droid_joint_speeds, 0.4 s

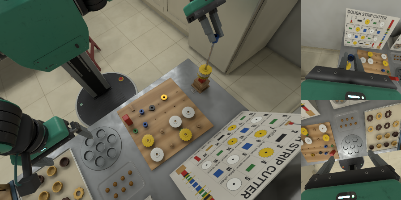R joints 106 27 -88 89 -76 99 -116, 603 -92 1047, 0 0 -100, 0 -100 0, 110. L joints 93 85 -73 118 74 -67 -145, 582 455 1073, 74 -3 -67, -4 -100 1, 21. Torso joints 531. Camera 816 95 1457, -42 15 -90, 57 81 -13

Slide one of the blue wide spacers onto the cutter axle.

[0.00, 0.00, 0.00, 0.00, 0.00, 0.00, 0.00, 0.00, -0.29, 0.09, -0.15, 0.10, -0.29, 0.37, 0.15, 1.00, 0.000]
